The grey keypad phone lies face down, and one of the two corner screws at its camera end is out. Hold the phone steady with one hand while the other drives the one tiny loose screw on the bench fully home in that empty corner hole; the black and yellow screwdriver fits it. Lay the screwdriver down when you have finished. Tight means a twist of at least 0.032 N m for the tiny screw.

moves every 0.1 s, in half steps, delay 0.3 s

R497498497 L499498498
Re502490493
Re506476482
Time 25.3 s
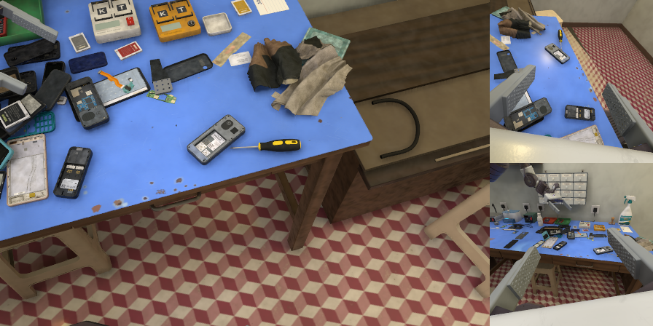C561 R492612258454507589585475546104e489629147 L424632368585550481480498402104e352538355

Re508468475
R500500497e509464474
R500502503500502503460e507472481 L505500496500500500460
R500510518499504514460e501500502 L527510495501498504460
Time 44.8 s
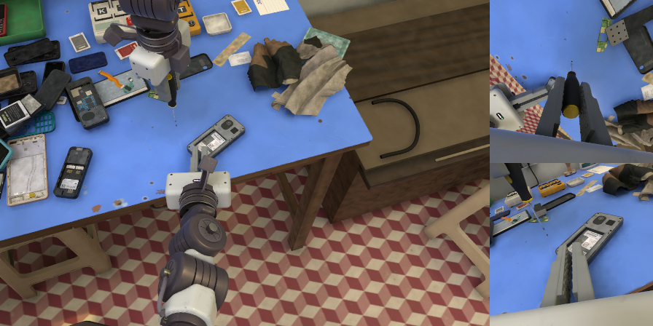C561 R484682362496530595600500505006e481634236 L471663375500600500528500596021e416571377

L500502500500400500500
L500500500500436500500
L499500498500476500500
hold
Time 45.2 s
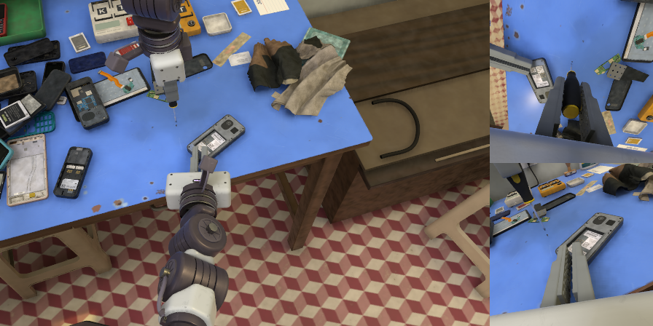C561 R484682362495530595600500505006e481634236 L472663375500600500454500589021e417570377

hold
L497502500500500500500
L496506498
L496506498
L496504498
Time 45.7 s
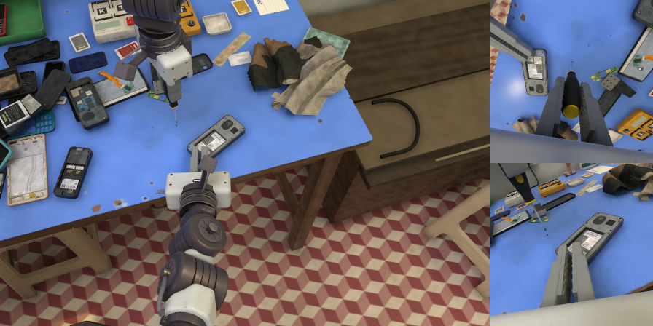C561 R484682362496530595600500505006e481634236 L472663375500600500444500583021e417571377

L497504500
L499504498
L499502498
hold
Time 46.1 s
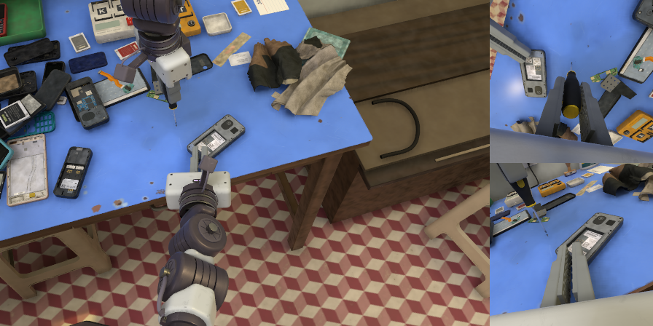C561 R484682362496530595600500505006e481634236 L471665376500600500444500583021e416572377

L499500498
L499496498
L499484498
L504470499
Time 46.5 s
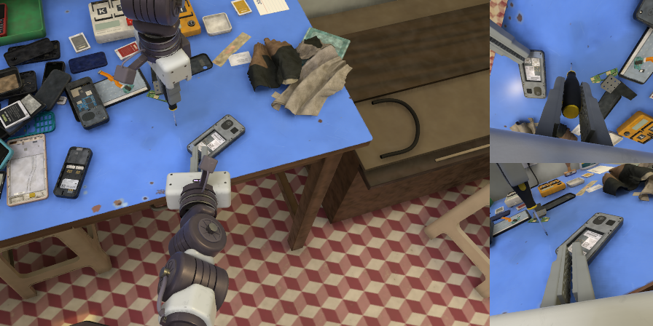C561 R484682362496530595600500505006e481634236 L471666376500600500444500583021e416572377

L521472500e525476492
L541480505e546474487
L555490509e557484483
L560496509e564494480
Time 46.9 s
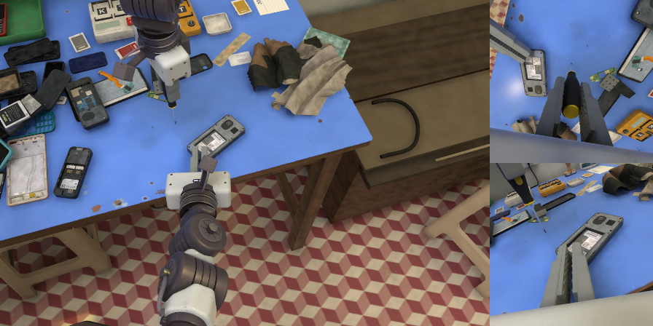C561 R484682362496530595600500505006e481634236 L472662376500600499444500583021e418569376

L560500509e563500478
L557500509e561504476
L556500507e563502472
L553500507
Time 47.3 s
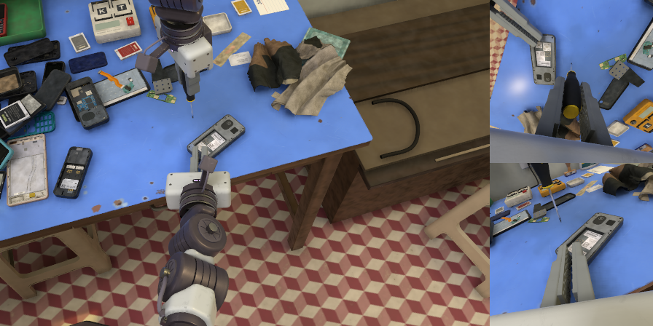C561 R484682362496530595600500505006e481634236 L483661378499600499444500583021e430567372

L544502505
L529504504
L514502501
hold
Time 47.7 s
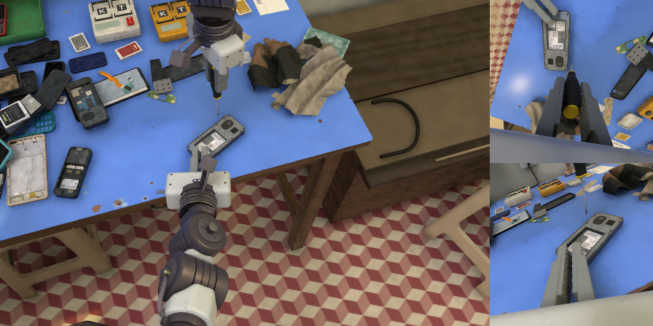C561 R484682362495530595600500505006e481634236 L496661380499600499444500583021e442568367

L499498498502498499500
hold
L499498498500500500500
hold
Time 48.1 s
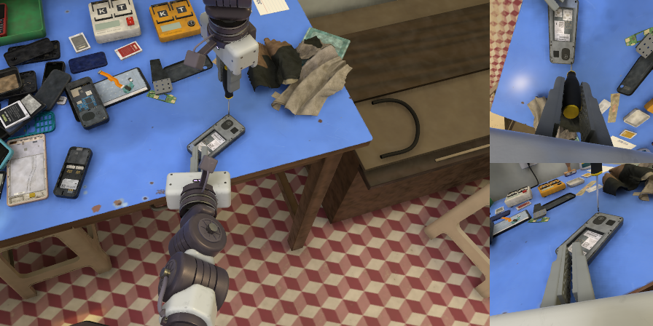C561 R484682362496530595600500505006e481634236 L498662380500600500444500583021e444568366

hold
hold
hold
hold
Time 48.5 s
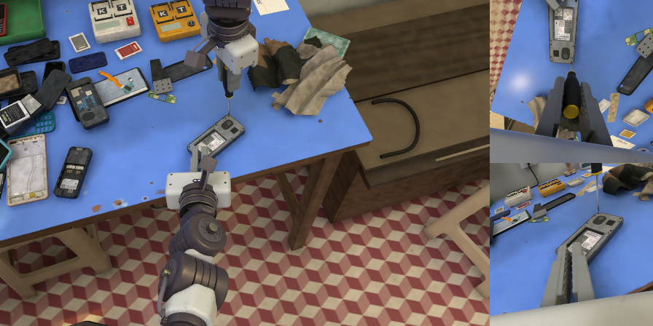C561 R484682362496530595600500505006e481634236 L498662380500600500444500583021e444568366

L497500500
hold
hold
hold
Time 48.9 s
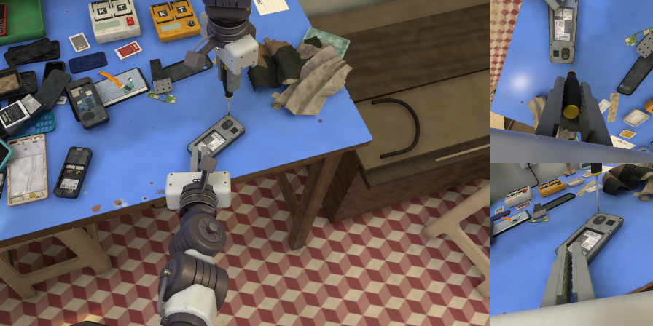C561 R484682362496530595600500505006e481634236 L498662380500600500444500583021e444568366

hold
hold
hold
hold
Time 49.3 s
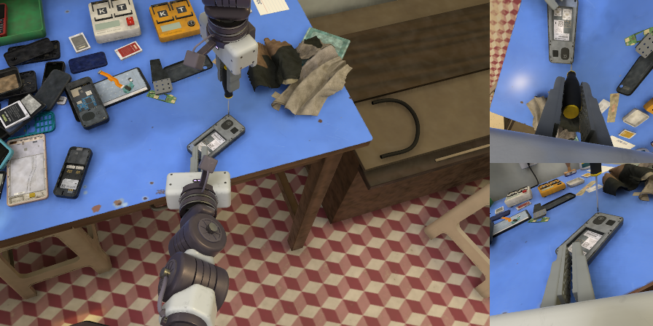C561 R484682362496530595600500505006e481634236 L498662380500600500444500583021e444568366

hold
hold
hold
hold
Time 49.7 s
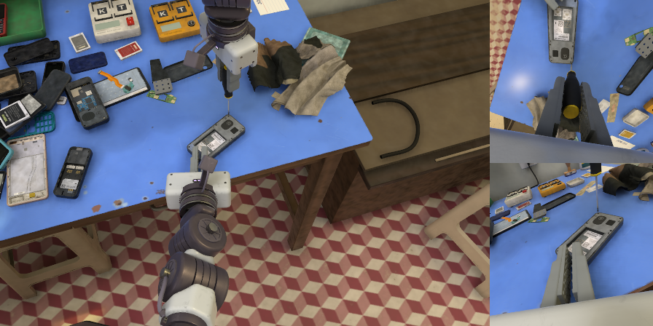C561 R484682362496530595600500505006e481634236 L498662380500600500444500583021e444568366

L499498496
L498500494
hold
L497502497
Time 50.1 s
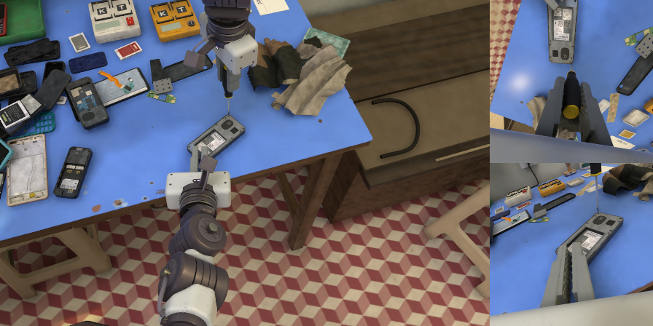C561 R484682362496530595600500505006e481634236 L498662380500600500444500583021e444568366

hold
hold
hold
hold
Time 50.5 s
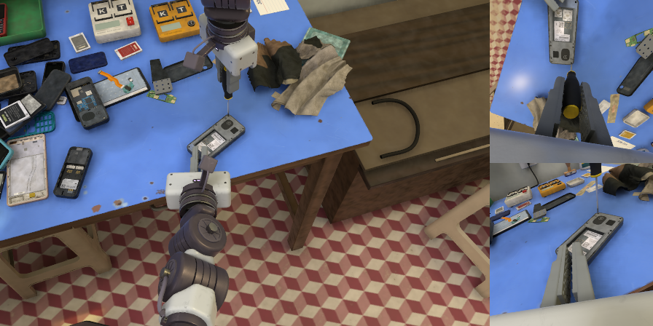C561 R484682362496530595600500505006e481634236 L498663380500600500444500583021e443569366

hold
L499500498
hold
hold
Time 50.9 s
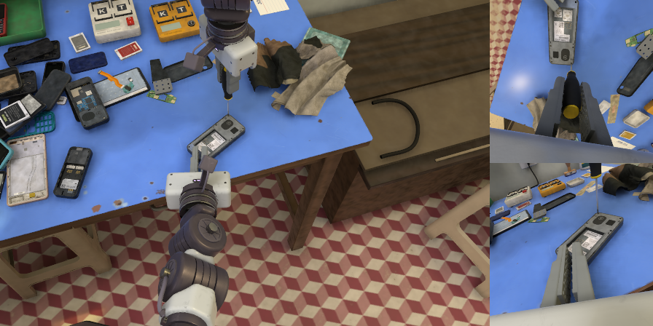C561 R484682362496530595600500505006e481634236 L498663380500600500444500583021e443569366

hold
hold
hold
hold
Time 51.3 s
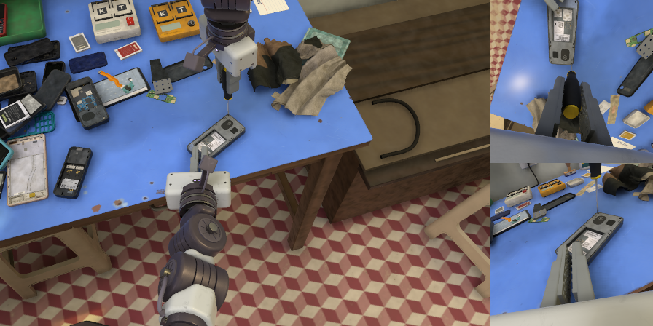C561 R484682362496530595600500505006e481634236 L498663380500600500444500583021e444569366

hold
hold
hold
hold
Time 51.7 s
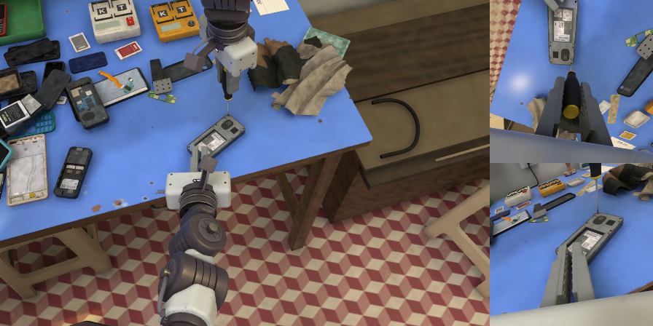C561 R484682362496530595600500505006e481634236 L498663380500600500444500583021e444569366

hold
hold
hold
hold
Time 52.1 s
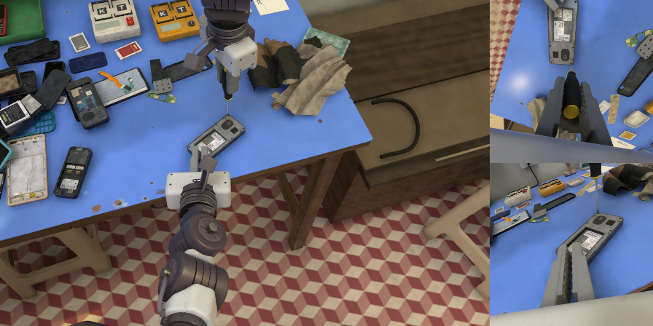C561 R484682362496530595600500505006e481634236 L498663380500600500444500583021e444569366

hold
hold
hold
hold
